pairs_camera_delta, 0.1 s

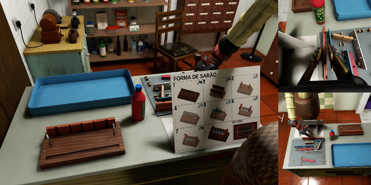R 217 0 940, -55 71 43, -16 -60 79, 26. Base. Camera 678, 1 -79 -61

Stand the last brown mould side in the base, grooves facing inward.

position x=+0 y=+11 z=+8 | base forward=+0 left=+0 turn_left=+0.0
